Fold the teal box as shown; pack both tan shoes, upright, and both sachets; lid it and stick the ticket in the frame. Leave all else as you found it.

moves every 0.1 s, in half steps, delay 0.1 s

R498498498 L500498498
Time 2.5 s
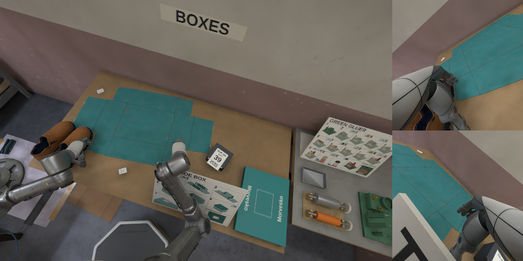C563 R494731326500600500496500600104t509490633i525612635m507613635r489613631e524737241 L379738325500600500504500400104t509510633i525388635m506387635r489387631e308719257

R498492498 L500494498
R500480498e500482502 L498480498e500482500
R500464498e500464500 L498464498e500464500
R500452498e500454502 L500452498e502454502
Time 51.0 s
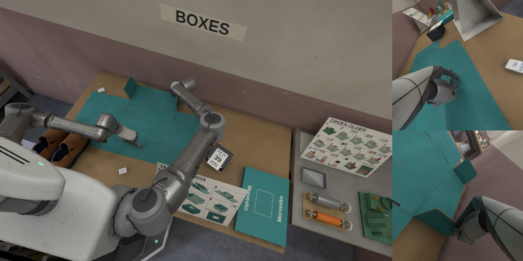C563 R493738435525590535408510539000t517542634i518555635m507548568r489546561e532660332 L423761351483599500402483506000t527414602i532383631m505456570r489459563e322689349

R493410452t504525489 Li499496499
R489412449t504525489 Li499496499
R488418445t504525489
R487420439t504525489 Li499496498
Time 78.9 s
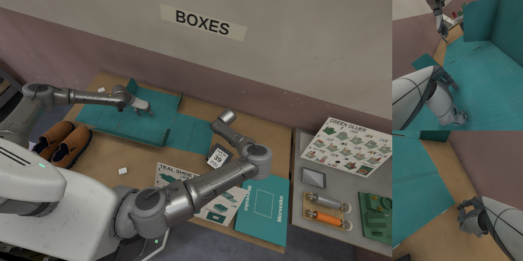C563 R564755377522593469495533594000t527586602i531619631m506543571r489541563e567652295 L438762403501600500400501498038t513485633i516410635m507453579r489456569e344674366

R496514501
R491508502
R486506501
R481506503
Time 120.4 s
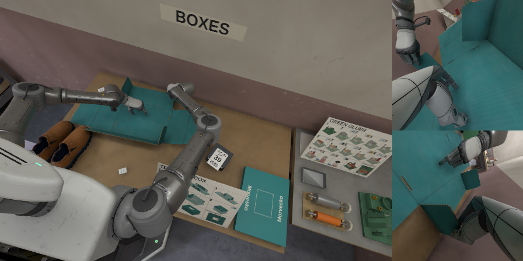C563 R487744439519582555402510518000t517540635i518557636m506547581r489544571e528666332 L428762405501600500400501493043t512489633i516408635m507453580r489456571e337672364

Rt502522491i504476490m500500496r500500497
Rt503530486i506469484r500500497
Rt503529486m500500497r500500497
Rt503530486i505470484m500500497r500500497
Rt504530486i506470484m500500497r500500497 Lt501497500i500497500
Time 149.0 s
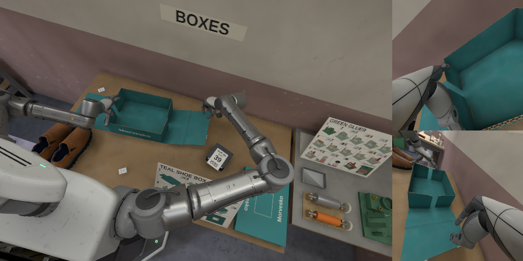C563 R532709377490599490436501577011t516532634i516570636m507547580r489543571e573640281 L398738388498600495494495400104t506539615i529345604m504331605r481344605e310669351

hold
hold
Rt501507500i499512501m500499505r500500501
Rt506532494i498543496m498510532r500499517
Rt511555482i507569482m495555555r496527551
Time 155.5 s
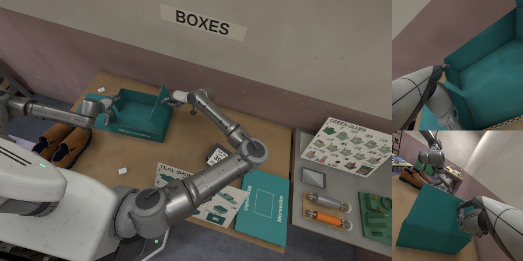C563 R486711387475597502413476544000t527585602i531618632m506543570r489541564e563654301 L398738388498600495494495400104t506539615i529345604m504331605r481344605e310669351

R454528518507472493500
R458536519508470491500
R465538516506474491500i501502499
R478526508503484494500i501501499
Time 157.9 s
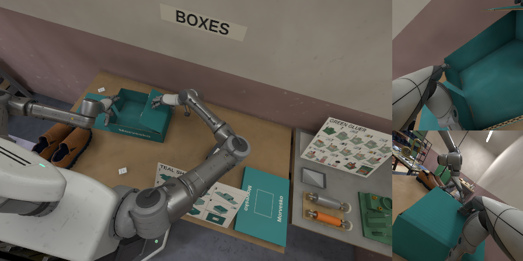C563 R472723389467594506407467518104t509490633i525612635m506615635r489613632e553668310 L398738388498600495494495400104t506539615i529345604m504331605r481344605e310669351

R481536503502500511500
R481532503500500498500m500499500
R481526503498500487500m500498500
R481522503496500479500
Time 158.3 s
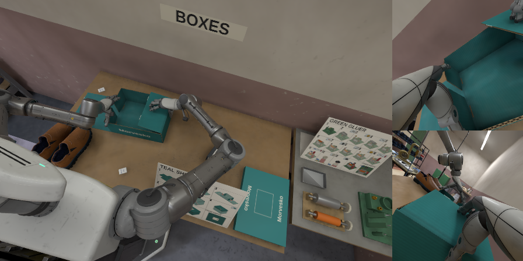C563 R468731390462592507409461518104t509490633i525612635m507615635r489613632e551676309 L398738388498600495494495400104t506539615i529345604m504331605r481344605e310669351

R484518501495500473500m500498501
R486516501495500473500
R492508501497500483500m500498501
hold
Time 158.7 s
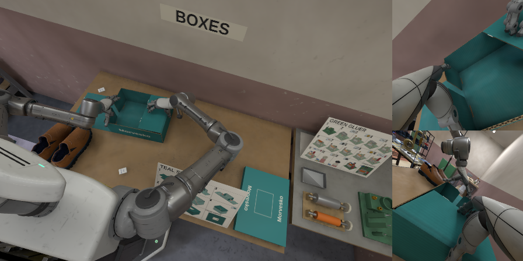C563 R465733390478597504404477518104t509489633i525613635m507615634r489613632e548670315 L398738388498600495494494400104t506539615i529345604m504331605r481344605e310669351

Rm499496502
Rm499495502
Rt501504501i500496501m499494502r500498500
R496512497t501508501i500493501m500491501r500494500
R496514497497500493500t501506501i500490501m500488501r500491500
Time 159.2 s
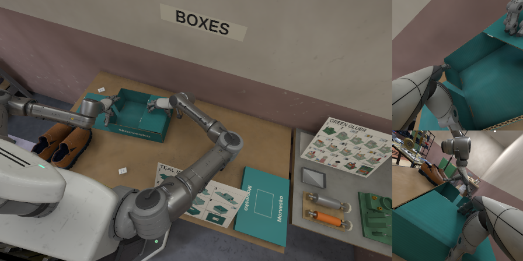C563 R465733390477597505404477518104t509490633i525612635m507615634r489613632e548670316 L398738388498600495494494400104t506539615i529345604m504331605r481344605e310669351

R496516497496500491500t500501501m500486501r500490500
R498520498494500487500i500492501m500485502r500496500
R502526498494500479500i500492501m500491502r500496500
R505536497493500474500i500492501m499491502
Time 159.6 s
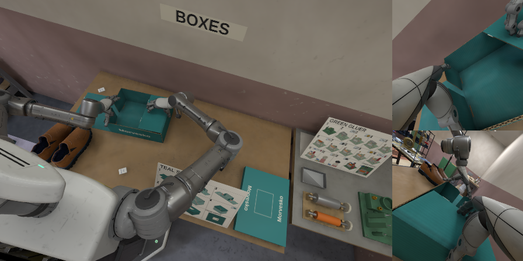C563 R465733390479598504404478519104t508488632i525609635m507613633r489604631e547669317 L398738388498600495494494400104t506539615i529345604m505331605r481344605e310669351

R500522500494500475500i500495500m499495500e480474529
R500516500496500477500m499495500e480474529 L498508498
R500516500496500479500t500513503i500495501m500497500r500497500
R502518498496500479500t501532504i499485501m500493500
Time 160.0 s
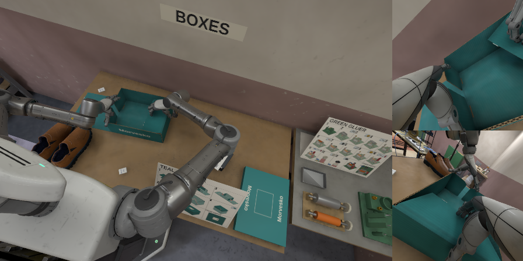C563 R466739390496600500402496519098t509488632i525601635m506604635r489601632e544665321 L398738388498600495494495400104t506539615i529345604m504330604r481344605e310669351

R502516498497500483500t502550502i498476500m500488500
R500514498498498489500t502551499i498475499m500488500
Rt501537494i499477497m500488499r500499500
Rt498523493m500490499r500496500
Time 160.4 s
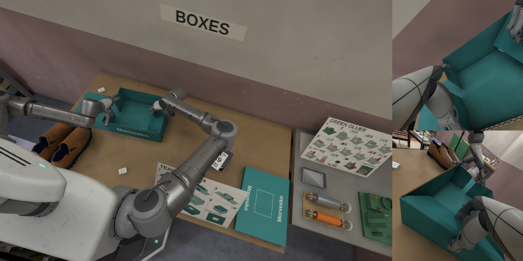C563 R468741390508600498402508519054t513519637i524585636m506593635r489598632e541662324 L398738388498600494494494400104t506539615i529345604m504330604r481344605e310669352

R494504497500500500500t499520492i500485497m500487499r500492500
Rt498515494i500483497m500482499r500490500
Rt496507497i500489499m500487500r500489500
Rt495501499i500495500m500494500r500489500
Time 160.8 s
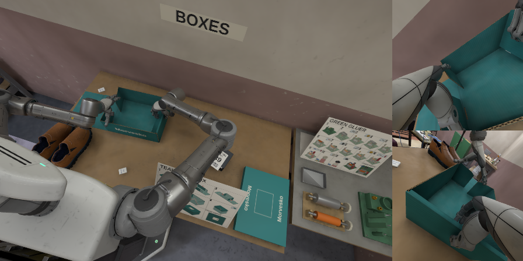C563 R468743390509600498402509519029t515529633i524572634m507577634r489591632e541663325 L398738388498600494494494400104t506539615i529345604m504329603r481344605e310668351

Rt496500500i500500501m500501501r500489500
Rt496500500r500489500
Rt497500500i501500500m500502501r500489500
Rt498500500r500491500
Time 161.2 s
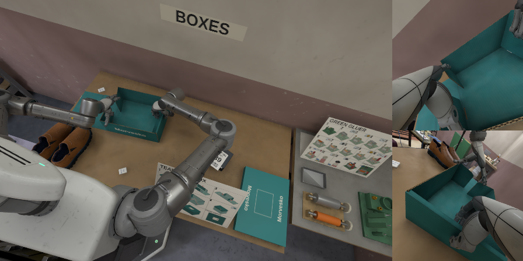C563 R467742390508600498402509519030t514525634i524570635m507572635r489577632e541663325 L397738388498600494494494400104t506539615i529345604m504329603r481344605e310668351

R500500498t498500500i500501500
Rt498499500m500501500
R500502498t499499500
R500508500498500498500t499499500m500501500
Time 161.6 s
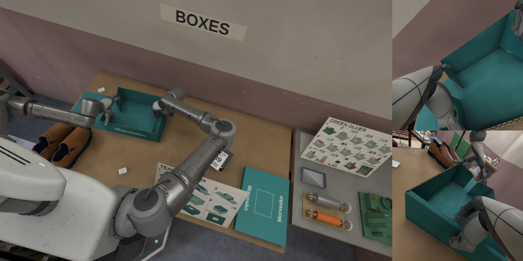C563 R467742390508600498402508519032t514524634i525571635m507573635r489569632e541663325 L397738388498600494494494400104t506539615i529345604m504329603r481344605e310668351

R502514500499502496500
R502518502499502496500
R502518502501502496500
R500516500501500496500
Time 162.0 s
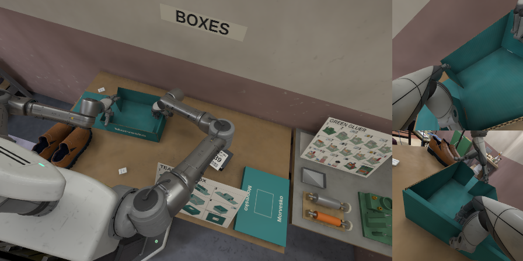C563 R467745391510599497403511519034t514523634i525572635m507574635r489569632e539664326 L397738388498600494494494400104t506539615i529345604m504329603r481344605e310668351

R500514500499500496500
R502510500
hold
hold
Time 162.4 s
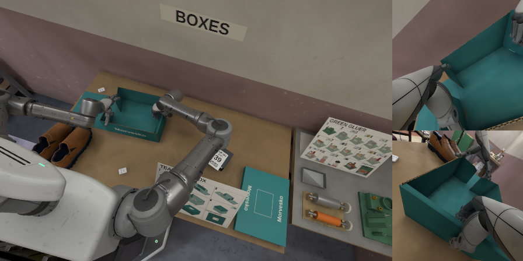C563 R467748391513599497403513520034t514523634i525572635m507574635r489569632e538665327 L397738388498600494494494400104t506539615i529345604m504329603r481344605e310668351

R501500496
R501498496502500502500t500507499i500496499m500499500r500498499
R503498496501500504500t500507499
R503500496501502504500t501509499i500494499m500497500
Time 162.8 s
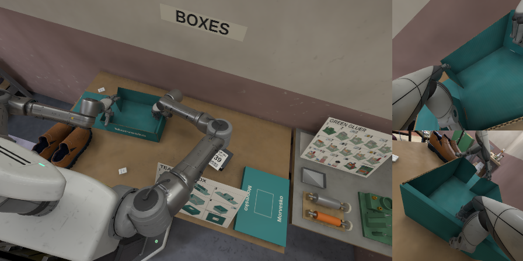C563 R467748391512599497403513520033t514523634i525571635m507574635r489569632e538665326 L398738388498600494494494400104t506539615i529345604m504329603r481344605e310668351

R505498497501500506500t500509498i499494499m500496499
R507496497502500509500t500509498i499494499
R507496497502500511500t500510498i499493498m500496499r500498500
R507496497502500511500t500510498i500492498
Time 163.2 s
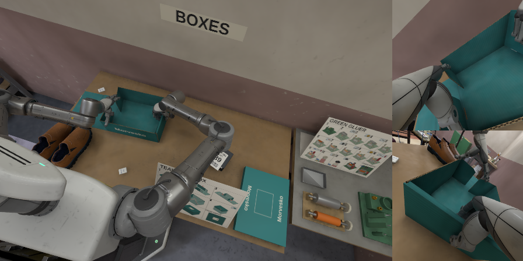C563 R468748391508600498402508520025t515528634i524568635m507570634r489568631e540666324 L398738388498600494494494400104t506539615i529345604m504329603r481344605e310668351

R506496499502500511500t500510498m500497500r500497499
R504496499502500511500t500511498i499492498m500497500r500498500
R505496497502500509500t500512497i499491498m500497500
R504496499501500506500t500513497i499491498m500497500
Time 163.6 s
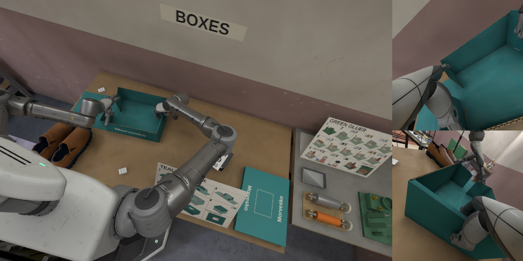C563 R469747391499600500402500520018t516532633i525565634m507566634r489565631e543668321 L398738388498600494494494400104t506539615i529345604m504329603r481344605e310668351

R502498498501500504500t499514496i499490497m500496499r500498500
Rt499514496i499490497m500496499
Rt499515495m500496499r500498499
Rt499516495i499492497r500498499
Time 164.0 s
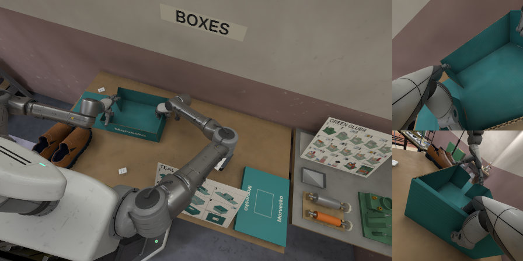C563 R470747390496600501402496520008t516536633i525559634m507562633r489564631e544669320 L398738388498600494494494400104t506539615i529345604m504329603r481344605e310668351

Rt499513496i499495498
R496500497t498507499i499498500m500501501r500501500
R498516498499500496500t497504499i499499500m500502501
R503534496497500493500t497502499i500500501
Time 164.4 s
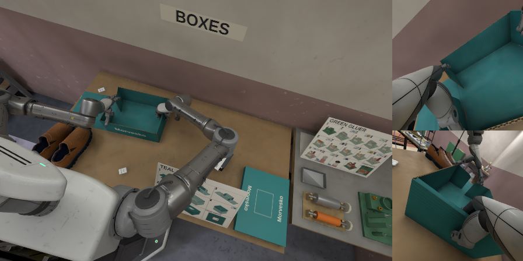C563 R470748390497600501402496520007t516537633i524558634m507560633r489562630e544669320 L398738388498600494494494400104t506539615i529345604m504329603r481344605e310668351

R503536496t497500500i500501500m500502501r500502501
R502526498t497498500m500502501
R500516498t498499501i500499500m500500501e491504506
R500514498
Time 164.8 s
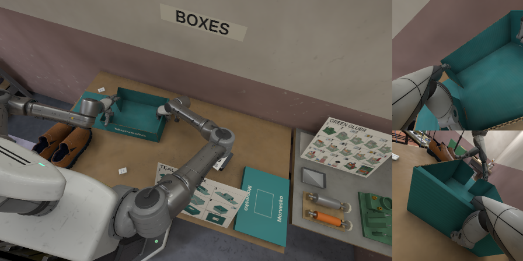C563 R470754390499600499402499520010t516536633i525561635m507563635r489565631e542672320 L397738388498600494494494400104t506539615i529345604m504329603r481344605e310668351

R503514496500500498500
R503516496t500499500
Rm500501500
Ri500499500
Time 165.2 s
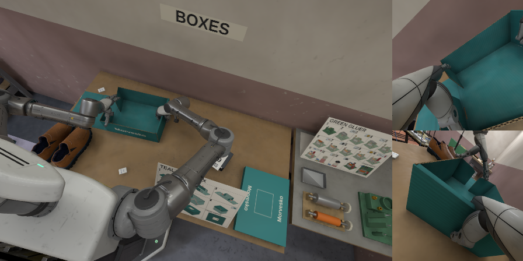C563 R470755391500600500402500520011t516534634i525561636m507562635r489565631e541672321 L397738388498600494494494400104t506539615i529345604m504329603r481344605e310668351

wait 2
R505516495t501510498i499494498m500497499r500499500
R505518495t502524491i497486494m500493497r500497499
Rt504537482i496478489m499489495r500495498
Rt504537482r500495498
Rt505537481i497478489m499490495
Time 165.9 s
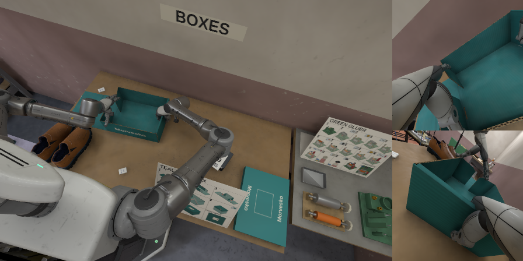C563 R470755391500600500402500520005t517538633i524559635m507560634r489562630e541672321 L397738388498600494494494400104t506539615i529345604m504329603r481344605e310669352

Rt505538480i497478489
Rt505539480r500498500
Rt505538480
R503520496t505538480
R503524496t505538480r500498499
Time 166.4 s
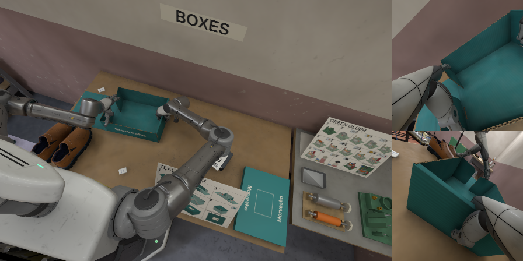C563 R470755391501600500402501520003t517538633i523557635m506558633r489559630e541672321 L397738388498600494494494400104t506539615i529345604m504329603r481344605e311669352

Rt505539480m500491496r500497499
R503526494t505539480
Rt505539480
Rt505539479
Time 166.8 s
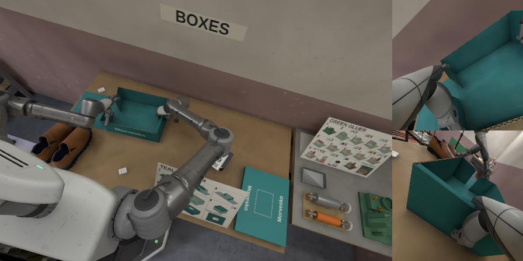C563 R470755391501600500402501520003t517538633i523557635m506558634r489559630e540672322 L397738388498600494494494400104t506539615i529345604m504329603r481344605e311668352

Rt505539479
Rt505539479
Rt503530487i498483492m500493497r500498500
Rt501511497i500494498m500498499r500499500
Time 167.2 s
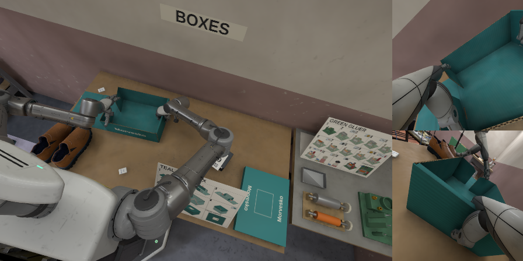C563 R470755391501600500402501520003t517538633i523557635m506558634r489559630e540672322 L397738388498600494494494400104t506539615i529345604m504329603r481344605e311669352

Rt500499500i500501500m500501500r500501500
hold
R505526495i499501500m500501500r500502500
Rt500500499i500501500m500501500
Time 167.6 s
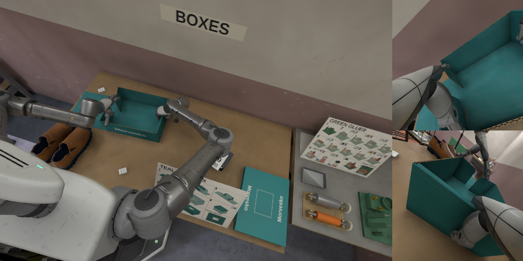C563 R470755391501600500402500520007t516535634i523559635m506559634r489559630e540672321 L397738388498600494494494400104t506539615i529345604m504329603r481344605e311669352

Rt500499499i500503500m500503500r500503500
Rt500497500i500508500m500506501r500505500
Ri501508500m500506501r500506501
Rt500498501m500505501r500505501
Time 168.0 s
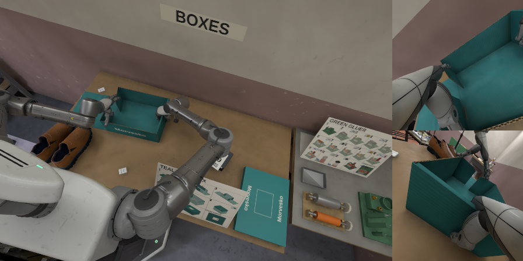C563 R470755391500600501402500520016t516533633i523565635m506565635r489565630e540672321 L397738388498600494494494400104t506539615i529345604m504329603r481344605e311669352

Rt500500501
Rt500501501i501500501r500502501
Rm500501500
hold
hold
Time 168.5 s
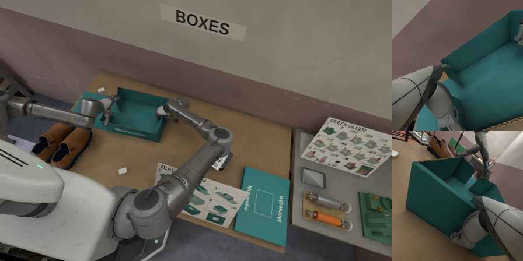C563 R470755391500600501402500520019t516533634i525568636m506567635r489568631e540672321 L397738388498600494494494400104t506539615i529345604m504329603r481344605e311669352

hold
hold
hold
R505514493t501504500i500495500m500497501r499496500
R505504493t501506500i500494500m500496501r499494500
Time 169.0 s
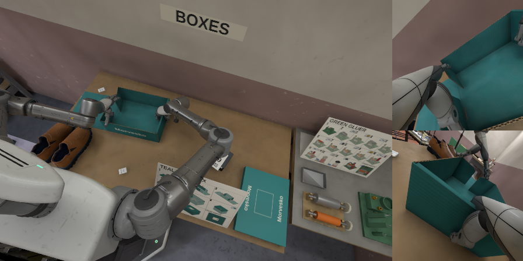C563 R470755391500600500402500520018t516533634i525567636m506568635r489568632e540672321 L397738388498600494494494400104t506539615i529345604m505329603r481344605e311669352

R505504495i500493500m500495500
Rt500500499i500493499m500494499r500494500
Ri500493499m500494499r500494500
R505504497i500496500m500495500r500494500
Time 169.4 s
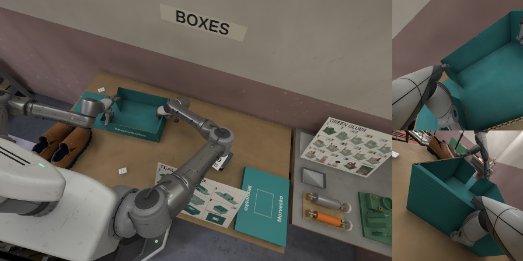C563 R470755390501600500402501520009t516535635i525559636m506561635r488561632e541672321 L398738388498600494494494400104t506539615i529345604m505329603r481344605e310669352

Ri499499500m500495500r500495499 L499506496
Rt500503500i499497499m500500499r500498499 L499496494
Rt501509498i499494497m500499499r501497499 L499482492
Rt501516495i498491496m500498498 L501464492m500505507
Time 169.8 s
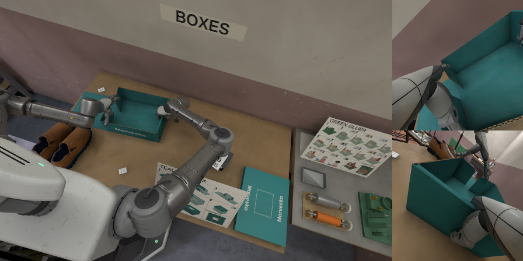C563 R470755391500600500402500520007t516534634i525558636m506558635r488557632e541672321 L397737388498600493494493400104t506539615i529345604m505332607r481344605e310668351

Rt502517494i498490496m500496498r500497499 L501446494m500504505
Rt501517494i498490496r500496498 L502430500m500500501e496454511
Rt501516495 L503424505m500499499e499448514
Rt501516495 L504452501m500498497
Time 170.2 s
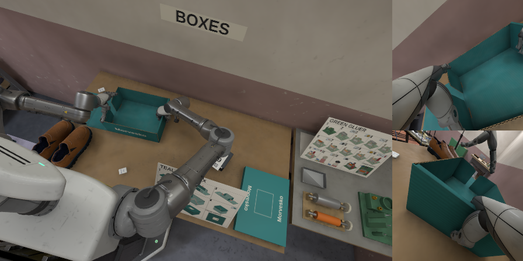C563 R470755391500600500402500520005t516536634i525557635m507558634r489557632e541672321 L397723388498600492494492401104t506539615i529345604m505335612r481344605e309658353

Rt501516495 L502482498m500497496
Rt501516495 Lm500496496
Rt501516495
Rt501516495r500497499 Lt500499500
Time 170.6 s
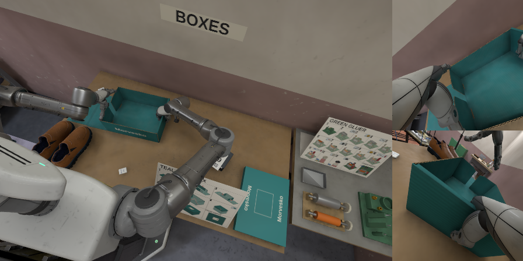C563 R470755391500600500402500520005t516536634i525557635m507558634r489557632e541672321 L397720388498600492494491401104t506539615i529345604m505334610r481344605e309657354

Rt501516495 Lt501486509m500499499
Rt501516495 Lt506451521
Rt501516495r500496498 Lt513408517m500501501
Rt501516495 Lt520382487
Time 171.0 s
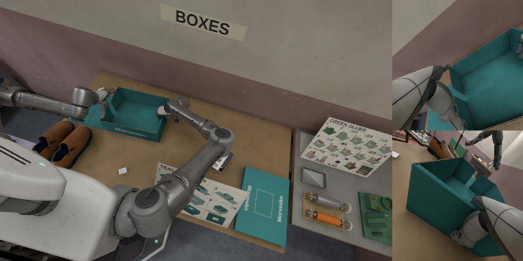C563 R470755391500600500402500520005t516536634i525557635m507558634r489557632e541672321 L397720388498600491494491401104t509512630i529345604m505333608r481344605e309657354

Rt501516495 Lt519403469
Rt501516495 Lt512445469
Rt501516495r500497499
Rt501516495 Lt502493493i501505505m500507508r500502502
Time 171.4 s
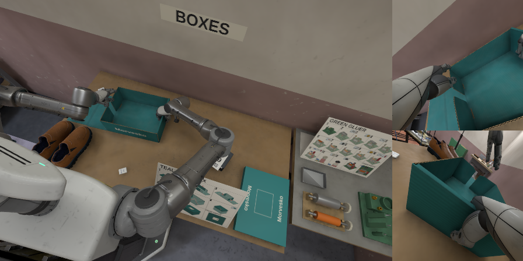C563 R470755391500600500402500520005t516536634i525557635m507558634r489557632e541672321 L397720388498600491494491401046t529402608i529345604m505334610r481344605e309657354

Rt501516495 Lt500502499i502511512m500559528r502530521
Rt501516495 Lt499508499i502525521m500610505r505587518
Rt501516495r500496498 Lt498515500i501529521m501609457r508611475
Rt501516495 Lt498511497i501522514m502565436r506582437
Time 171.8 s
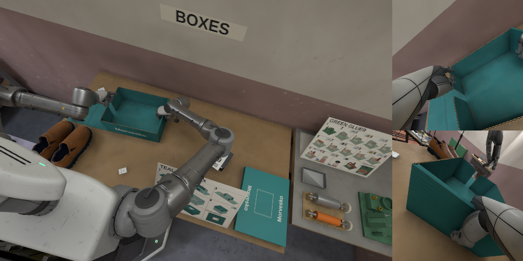C563 R470755391500600500402500520005t516536634i525557635m507558634r488557632e541672321 L397721388498600491494491401000t529403604i531362621m504420632r484403630e309657354

Rt501516495 Lt500505496i500512506m501516452
Rt501516495 Lt499505500i500506502
Rt501516495r500497499 Lt499504501r500499493
Rt501516495 Lt499503502
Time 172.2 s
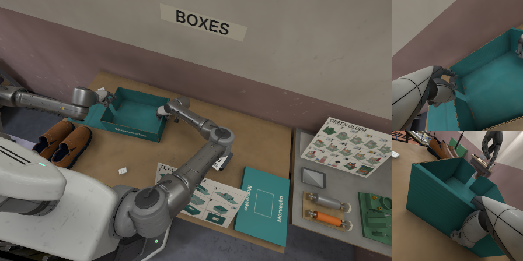C563 R470755391500600500402500520005t516536634i525557635m507558634r488557632e541672321 L397720388498600492494491401000t528412601i531380631m506456572r489460565e309657354

R505504495t501516495 Lm500500498 B500501500
R500498498t501516495 Lt500501501m500500498 B500500500
Rt501516495r501496498 Lt500501500
Rt501517495i498491497 Lm500500498
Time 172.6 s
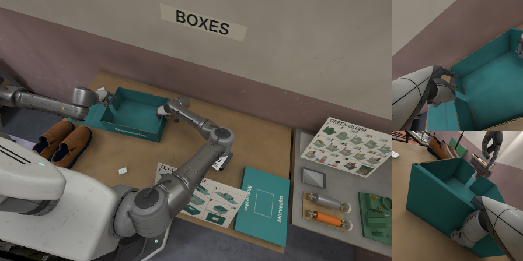C563 R470755391500600500402500520005t516536634i525557635m507558634r488557632e541672321 L397721388498600491494491401000t527414602i531381631m505456571r489459563e309657354

Rt501517495
Rt501517495r500497499
Rt501517494
Rt501517494
Rt501517494
Rt501517494r500496498
Rt501517494
R500498498500500500500t501517495
Rt501517495
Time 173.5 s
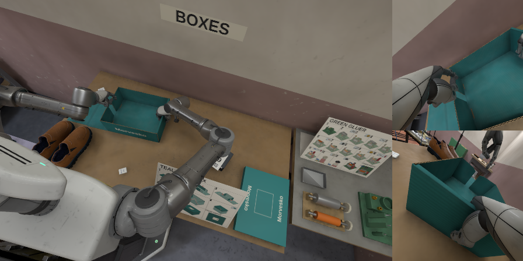C563 R470755391500600500402500520005t516536634i525557636m507558634r489557632e541672321 L397721388498600491494491401000t527414602i531381631m505456570r489459563e309657354

Rt501517495r500497499
Rt501517494
Rt501517494
Rt501517494r500496498
R503498496t501517494 B500501500
R507498495t501517494 B500503500
R509498496t501517494 B500505500
